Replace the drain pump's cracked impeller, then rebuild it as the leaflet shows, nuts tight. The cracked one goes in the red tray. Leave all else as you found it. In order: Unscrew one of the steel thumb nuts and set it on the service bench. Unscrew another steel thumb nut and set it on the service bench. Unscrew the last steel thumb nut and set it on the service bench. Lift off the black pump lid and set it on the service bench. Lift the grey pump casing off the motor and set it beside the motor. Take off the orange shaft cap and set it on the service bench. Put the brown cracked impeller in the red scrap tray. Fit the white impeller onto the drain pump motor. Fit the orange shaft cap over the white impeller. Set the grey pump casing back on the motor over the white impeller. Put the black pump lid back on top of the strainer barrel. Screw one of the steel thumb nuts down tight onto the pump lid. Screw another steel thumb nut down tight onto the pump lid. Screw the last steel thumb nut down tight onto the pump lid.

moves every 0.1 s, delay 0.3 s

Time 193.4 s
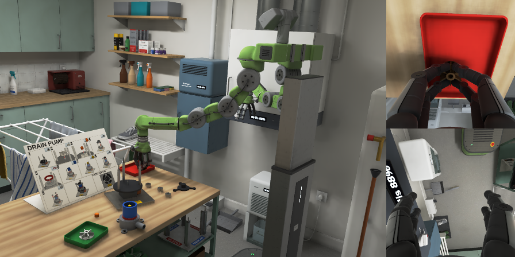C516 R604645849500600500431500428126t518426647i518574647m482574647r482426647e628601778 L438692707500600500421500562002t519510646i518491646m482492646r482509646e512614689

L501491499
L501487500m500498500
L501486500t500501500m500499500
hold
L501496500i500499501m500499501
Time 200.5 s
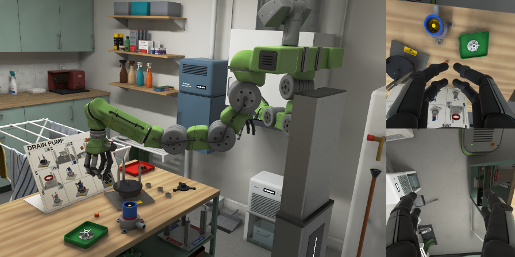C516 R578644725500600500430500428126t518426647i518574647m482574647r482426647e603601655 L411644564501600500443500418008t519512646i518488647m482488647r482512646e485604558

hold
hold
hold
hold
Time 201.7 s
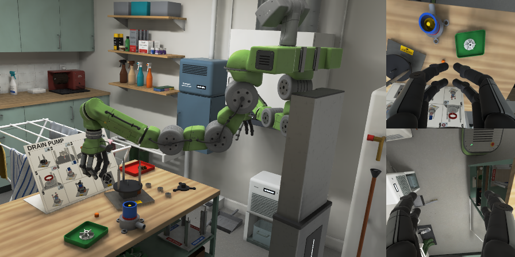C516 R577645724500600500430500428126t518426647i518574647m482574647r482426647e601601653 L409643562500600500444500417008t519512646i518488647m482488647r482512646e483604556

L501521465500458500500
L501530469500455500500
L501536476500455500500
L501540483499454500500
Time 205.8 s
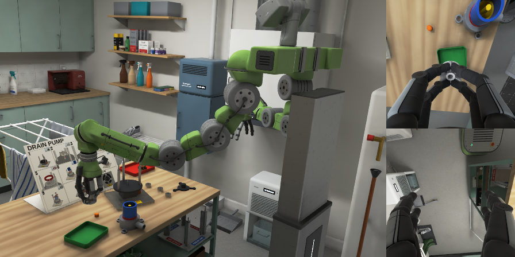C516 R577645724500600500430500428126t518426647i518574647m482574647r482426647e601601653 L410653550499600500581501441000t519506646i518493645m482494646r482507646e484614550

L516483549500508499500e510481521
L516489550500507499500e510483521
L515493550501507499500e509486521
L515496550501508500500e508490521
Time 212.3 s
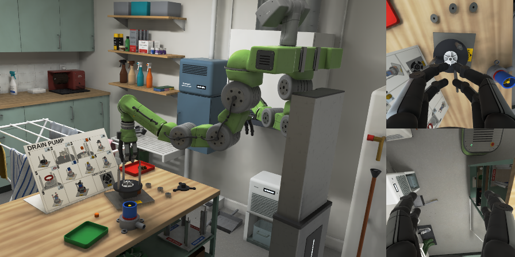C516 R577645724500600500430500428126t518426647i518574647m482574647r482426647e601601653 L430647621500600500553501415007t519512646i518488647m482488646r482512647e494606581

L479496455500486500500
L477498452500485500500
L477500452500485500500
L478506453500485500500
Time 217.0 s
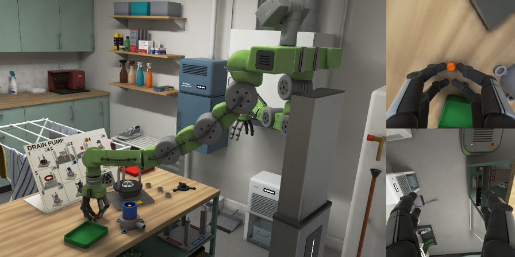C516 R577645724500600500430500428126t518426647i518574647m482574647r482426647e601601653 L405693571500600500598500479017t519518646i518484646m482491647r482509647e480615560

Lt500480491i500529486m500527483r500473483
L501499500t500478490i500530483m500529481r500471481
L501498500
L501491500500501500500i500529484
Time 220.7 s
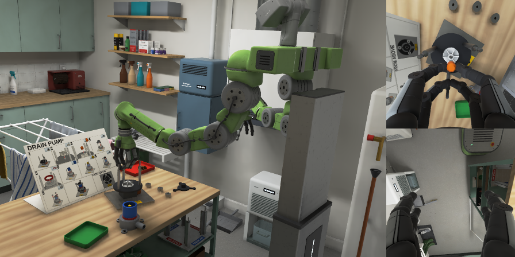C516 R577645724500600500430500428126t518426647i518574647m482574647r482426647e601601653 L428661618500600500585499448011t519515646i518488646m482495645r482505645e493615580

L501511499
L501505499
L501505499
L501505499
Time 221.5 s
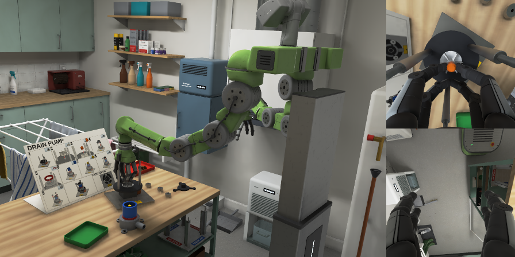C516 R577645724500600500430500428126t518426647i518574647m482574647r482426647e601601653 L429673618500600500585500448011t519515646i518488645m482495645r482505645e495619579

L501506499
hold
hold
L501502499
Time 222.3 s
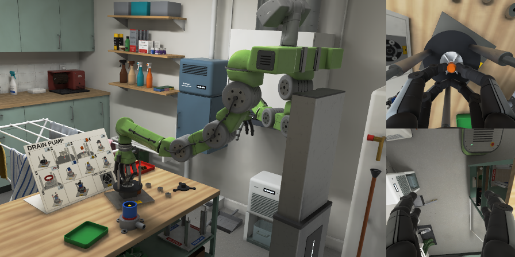C516 R577645724500600500430500428126t518426647i518574647m482574647r482426647e601601653 L429674618500600500585500448010t519515646i518488645m482495645r482505645e495619579

L501496499
hold
hold
L501497499500501500500t500489495i500515493m500515492r500485492
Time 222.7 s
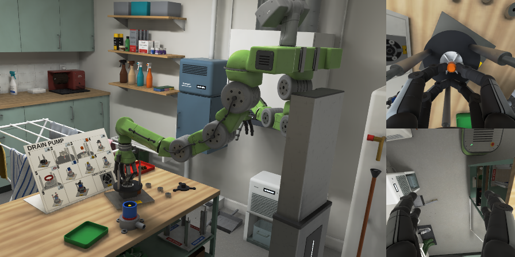C516 R577645724500600500430500428126t518426647i518574647m482574647r482426647e601601653 L429673618500600500585500448011t519515646i518488645m482495645r482505645e495619579

Lt500500499i500501500m500501500r500499500
Lt500501500i500499500m500499500r500501500
Lt500501500i500499500m500499500r500501500
Lt500501499i500499499m500499499r500501499
Lt500502499i500498499m500498499r500502499
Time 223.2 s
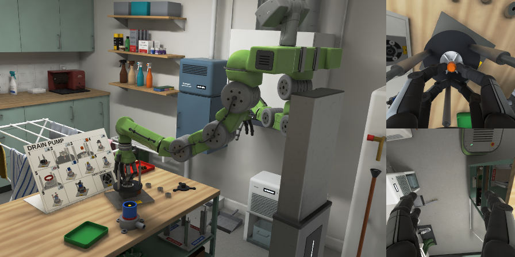C516 R577645724500600500430500428126t518426647i518574647m482574647r482426647e601601653 L429673618500600500585500447015t519517646i518486646m482493646r482507646e495619579

Lt500509500i500491500m500487500r500513500
L501498499t500514501i500485501m500480501r500520501
L501491499500499500500t500517501i500482501m500476501r500524501
L501482499t500518501i500481501m500477501r500522501
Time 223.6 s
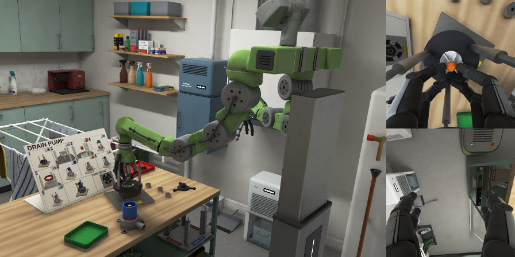C516 R577645724500600500430500428126t518426647i518574647m482574647r482426647e601601653 L429673618500600500585500447026t519523646i518480646m482486645r482514645e495619579

L501472499t500518500i500481500m500479500r500521500
L501465499t500511500i500488500
L501462499t500504500i500493500m500492500e494480503
L501462499t500499500
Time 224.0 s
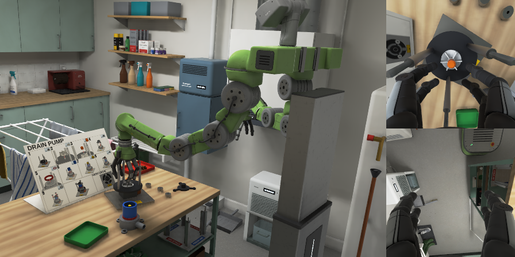C516 R577645724500600500430500428126t518426647i518574647m482574647r482426647e601601653 L429666618500600500585500447066t519543647i518461647m482462647r482538647e494617579

L501466498
L501473495
L504482484
L508489472e510491484
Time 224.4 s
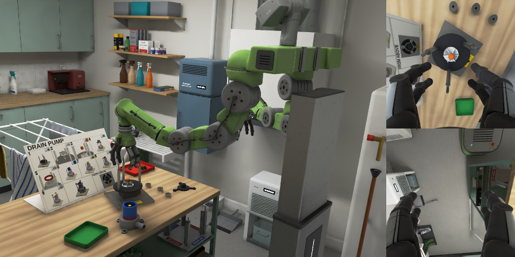C516 R577645724500600500430500428126t518426647i518574647m482574647r482426647e601601653 L429650618500600500585500448076t519546647i518454647m482454647r482546646e493609580

L511494459e518490477
L514496449500501500500e522490472
L515499445e523493472
L514500445
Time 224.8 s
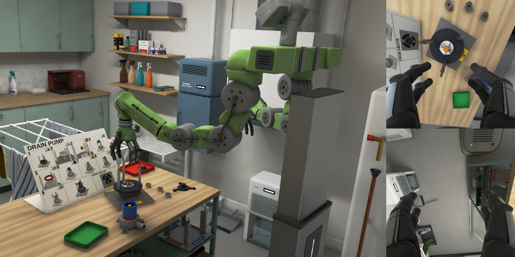C516 R577645724500600500430500428126t518426647i518574647m482574647r482426647e601601653 L431645607499600500585501447076t519546647i518454647m482454647r482546646e497606574

L514504446
L513509448
L512517450
L512525454499501499500
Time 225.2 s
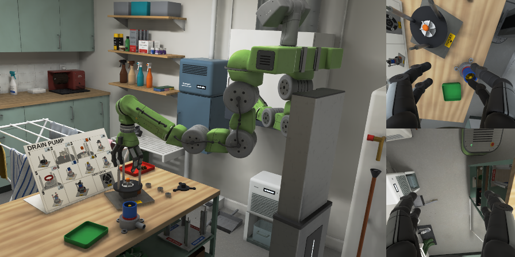C516 R577645724500600500430500428126t518426647i518574647m482574647r482426647e601601653 L438645581499600501585501447076t519546647i518454647m482454647r482546646e508605562

L510535464
L507541475
L504537486
L502528494
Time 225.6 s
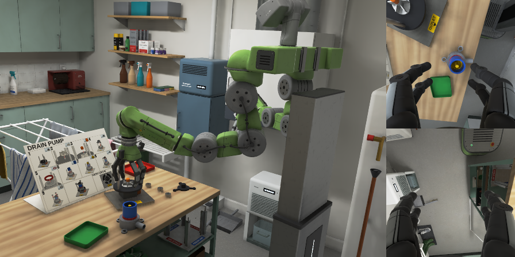C516 R577645724500600500430500428126t518426647i518574647m482574647r482426647e601601653 L441655565500600501584501446076t519546647i518454647m482454647r482546646e515612555

L501515498
hold
hold
hold
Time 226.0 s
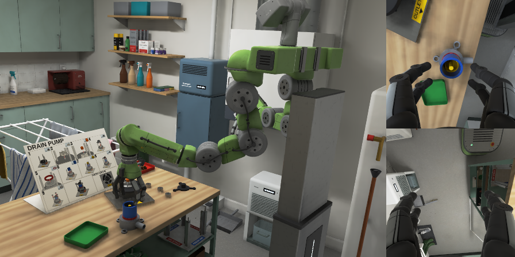C516 R577645724500600500430500428126t518426647i518574647m482574647r482426647e601601653 L442668561500600500584500446076t519546647i518454647m482454647r482546646e518619554

hold
L501500500
hold
hold
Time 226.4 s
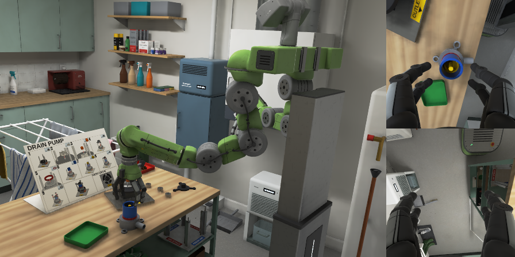C516 R577645724500600500430500428126t518426647i518574647m482574647r482426647e601601653 L442667561500600500584500446076t519546647i518454647m482454647r482546646e518619553

L502510500500498500500e502501500
L503522500500497500500
L503529500
L501531499
L501529499
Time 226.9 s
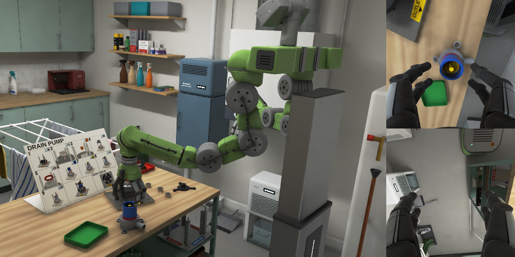C516 R577645724500600500430500428126t518426647i518574647m482574647r482426647e601601653 L443671562500600500585500447076t519546647i518454647m482454647r482546646e519620554

L501525499
L501519499
L501513500
L500505500
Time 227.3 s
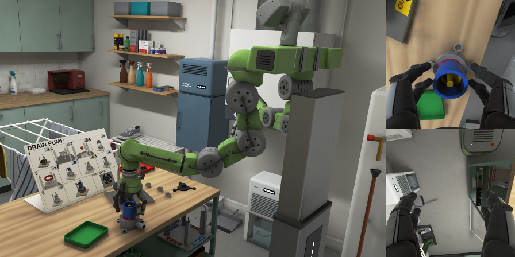C516 R577645724500600500430500428126t518426647i518574647m482574647r482426647e601601653 L443684562500600500586500448076t519546647i518454647m482454647r482546646e519625553

L501501499
hold
hold
Lt500497500i500502500m500503500r500497500
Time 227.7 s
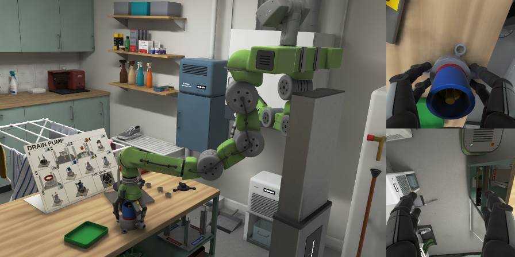C516 R577645724500600500430500428126t518426647i518574647m482574647r482426647e601601653 L443689562500600500586500448076t519546647i518454647m482454647r482546646e519626553

Lt500492500i500508500m500508500r500495500
Lt500490500i500510500m500505500r500495500
Lt500495500i500505500m500500499r500495501
Lt500497499i500504499m500505499r500495500
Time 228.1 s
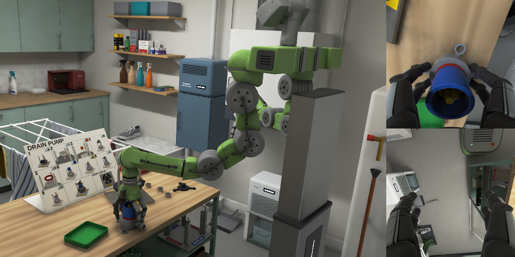C516 R577645724500600500430500428126t518426647i518574647m482574647r482426647e601601653 L443689562500600500586500448071t519543647i518456647m482457647r482544646e520626553

Lt500491498i500514498m500516498r500486498
Lt500485497i500524495m500525496r500478496
Lt500483497i500526495m500527495r500475495
L500498500
L501491500m500525496
L501481500500501500500
L501469501500504500500
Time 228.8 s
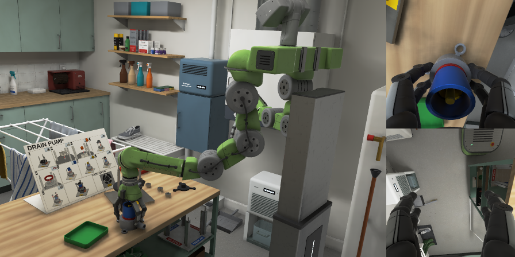C516 R577645724500600500430500428126t518426647i518574647m482574647r482426647e601601653 L443689562500600500586500448064t519540646i518460646m482459646r482541646e520626553

L500460502500506500500
L500456503500506500500
L499456506500506499500
L499456509500506499500
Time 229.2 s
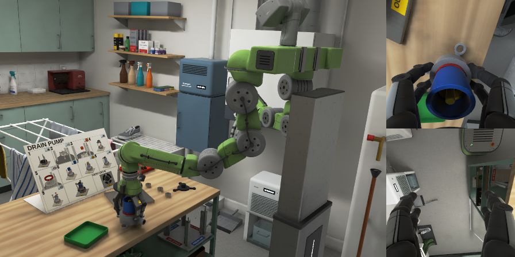C516 R577645724500600500430500428126t518426647i518574647m482574647r482426647e601601653 L443679562500600500583500445064t519540646i518460646m482459646r482541646e519622554

L498457512500507499500e491474505
L497459517500507500500e489473506
L496461522500506500500
L495465527500506499500
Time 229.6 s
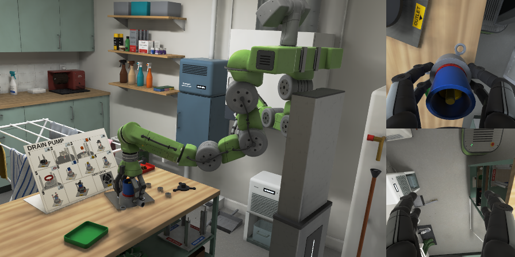C516 R577645724500600500430500428126t518426647i518574647m482574647r482426647e601601653 L442660565500600500578500438064t519540646i518460646m482459646r482541646e516613555

L494471532500507499500
L493478537500507500500
L493485540501506500500
L493492541501506500500
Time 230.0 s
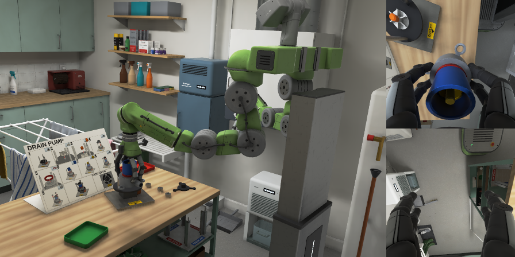C516 R577645724500600500430500428126t518426647i518574647m482574647r482426647e601601653 L440645576500600500572500430064t519540646i518460646m482459646r482541646e511603559

L492496542501507500500
L492498542501507501500
L492499543501506501500
L492501543501506501500
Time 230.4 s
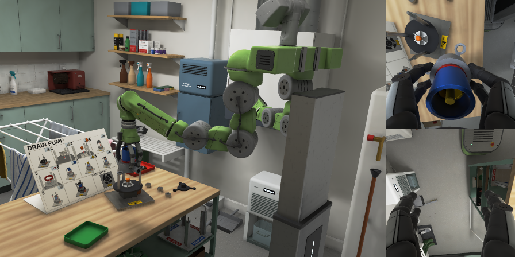C516 R577645724500600500430500428126t518426647i518574647m482574647r482426647e601601653 L437640593501600499564499423064t519540646i518460646m482459646r482541646e504600567

L493502541501507501500
L494503534501506501500e488495520
L496503525501504501500
L498502513
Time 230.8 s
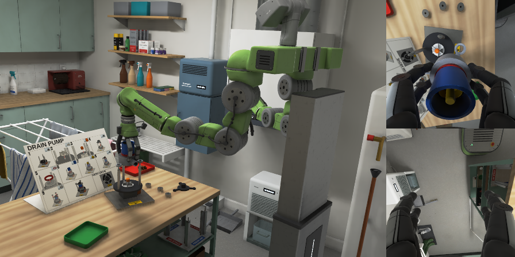C516 R577645724500600500430500428126t518426647i518574647m482574647r482426647e601601653 L433640612501600499556499417064t519540646i518460646m482459646r482541646e497598577

hold
hold
hold
hold
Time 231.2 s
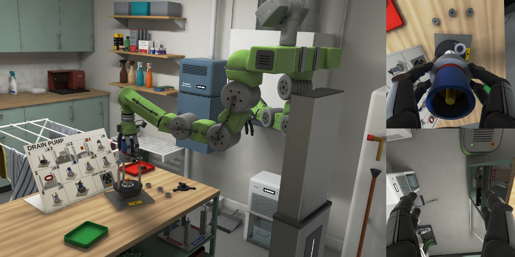C516 R577645724500600500430500428126t518426647i518574647m482574647r482426647e601601653 L431642622500600500552500415064t519540646i518460646m482459646r482541646e495597581

hold
L501500500
L502500499
L502503499
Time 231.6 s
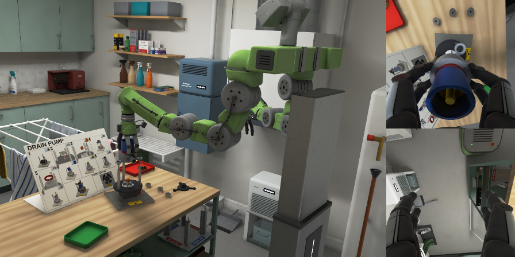C516 R577645724500600500430500428126t518426647i518574647m482574647r482426647e601601653 L431642622500600500552500415064t519540646i518460646m482459646r482541646e495597581

L502505499
L501507499
L501507498
L501508499
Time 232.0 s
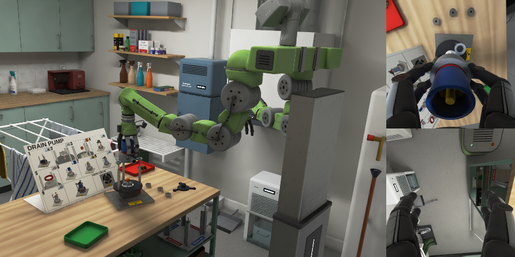C516 R577645724500600500430500428126t518426647i518574647m482574647r482426647e601601653 L431643622500600500552500415064t519540646i518460646m482459646r482541646e495599581

L501508499
L501508499
L501508499
L501508499
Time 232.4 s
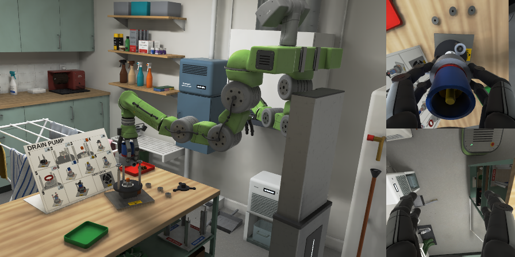C516 R577645724500600500430500428126t518426647i518574647m482574647r482426647e601601653 L431647622500600500552500415064t519540646i518460646m482459646r482541646e495601581

L501510499
L501517499
L501524499
L501528499
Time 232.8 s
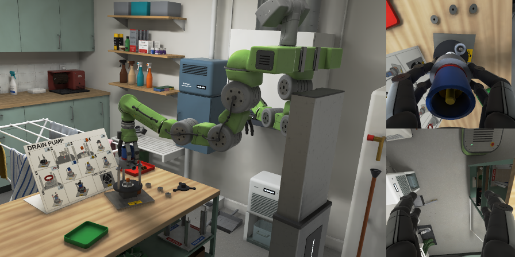C516 R577645724500600500430500428126t518426647i518574647m482574647r482426647e601601653 L431651622500600500552500415064t519540646i518460646m482459646r482541646e496603581

L501528499
L501529499
L501528498
L501521499
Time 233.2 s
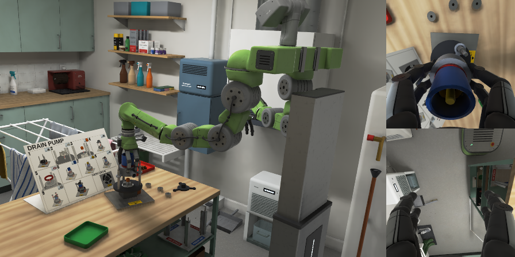C516 R577645724500600500430500428126t518426647i518574647m482574647r482426647e601601653 L431662622500600500552500415064t519540646i518460646m482459646r482541646e496609580

L501512499
L501505499
hold
hold
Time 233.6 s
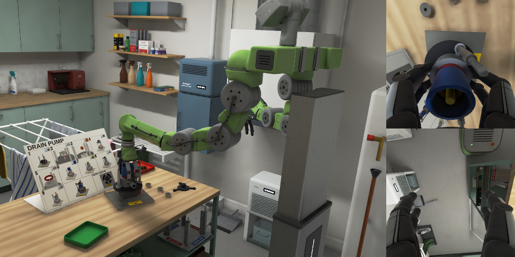C516 R577645724500600500430500428126t518426647i518574647m482574647r482426647e601601653 L431672622500600500552500415064t519540646i518460646m482459646r482541646e497613580

Lt499492499i500512499m500513499r500487499
Lt500501500i500501500m500501500r500500501
L501500499i500499500m500499500r500501500
Lt500501500i500499500m500499500r500501500
Lt500502500i500498500m500498500r500502500
Lt500503500i500498500m500498500r500502500
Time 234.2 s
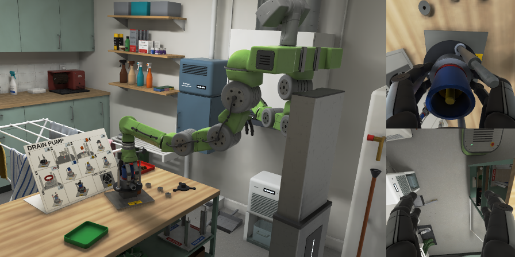C516 R577645724500600500430500428126t518426647i518574647m482574647r482426647e601601653 L431673622500600500552500415068t519542646i518458646m482457646r482543647e497613580

Li500497500m500497500r500503500
Li500498500m500498500
L501496499m500499500r500503500
L501489499
L500479499r500500499
L501470499r500499500
L501462499
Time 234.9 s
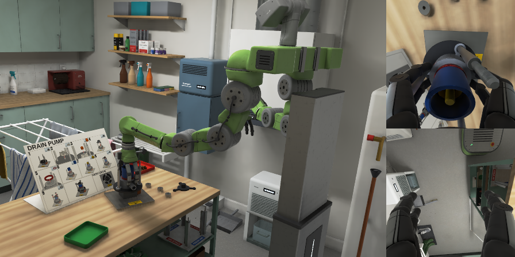C516 R577645724500600500430500428126t518426647i518574647m482574647r482426647e601601653 L431672622500600500552500415073t519545646i518455646m482454646r482546647e497613580

L501457499m500501500e495476504
L500459499t499500500
L501468499
L501480499
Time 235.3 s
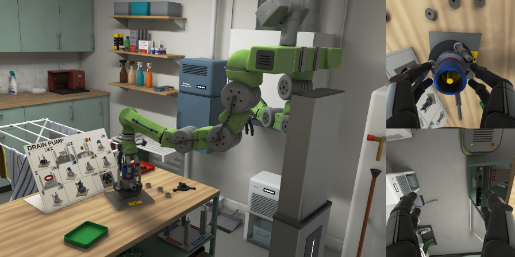C516 R577645724500600500430500428126t518426647i518574647m482574647r482426647e601601653 L431656622499600500552501415073t519545646i518455646m482454646r482546647e496606580

L500491500
hold
L501499499
hold
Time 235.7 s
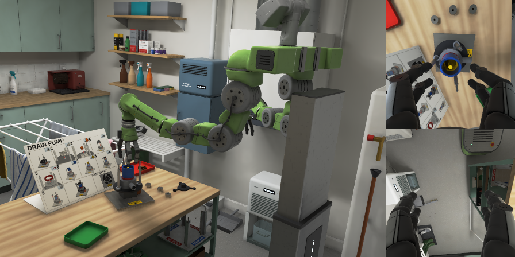C516 R577645724500600500430500428126t518426647i518574647m482574647r482426647e601601653 L431647622499600500552501415073t518545646i518455646m482455646r482545647e495601581

hold
hold
L512497505500507500500t500497500i500503500m500503500r500497500
L524495512500515500500t500491500i500509500m500509500r500492500
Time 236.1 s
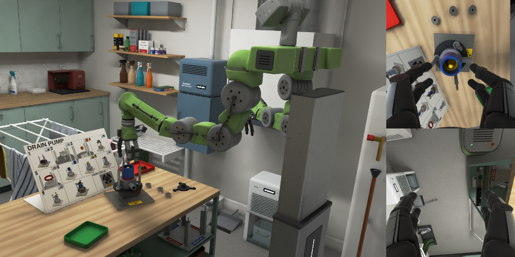C516 R577645724500600500430500428126t518426647i518574647m482574647r482426647e601601653 L431647622500600500552500415073t518545646i518455646m482455646r482545647e495601581

L536495519500523500500t500488500i500512500m500512500r500488500
L545496523500527500500t500488500i500512500m500512500r500488500
L549497525499529500500t500488500i500512500m500512500r500488500
L550498526499530499500t500497500i500503500m500503500r500496500
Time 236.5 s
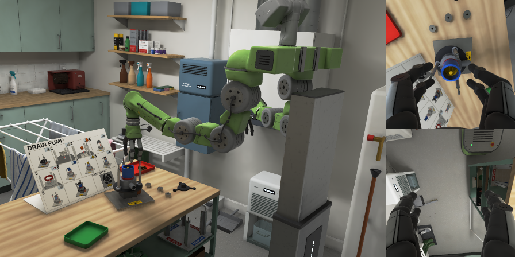C516 R577645724500600500430500428126t518426647i518574647m482574647r482426647e601601653 L443646628499600500529501404055t518535646i518464647m482464646r482537647e501602582

L550500526500531499500t500495499i500508498m500508498r500492498
L549503526500531499500t500498500i500502500m500502500r500498500
L548507525500530499500t500496500i500504500m500504500r500496500e521499505
L547512525500530499500i500503500m500503500r500496500
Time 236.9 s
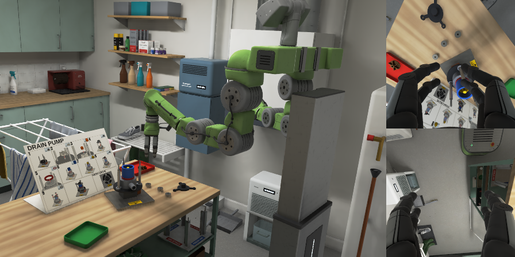C516 R577645724500600500430500428126t518426647i518574647m482574647r482426647e601601653 L462645638499600500490500401040t518528646i518472646m482472646r482529646e513602583

L544520522500530499500t500491498i500514497m500513497r500486497
L540528520500530499500t501500500i500501500m500501500r500499500
L532537516501530499500t500494498i500508498m500508498r500492498
L525544512501529499500t500504502i500494502m500495502r500505502
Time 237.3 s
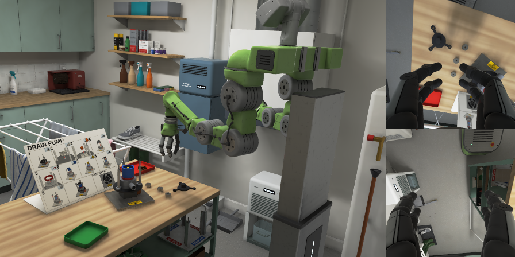C516 R577645724500600500430500428126t518426647i518574647m482574647r482426647e601601653 L484652650499600499442499418023t518520645i518481645m482481645r482519645e522604585

L517549508501529500500t500503501
L511549504501528500500
L506541501501523500500
L502529500501516500500
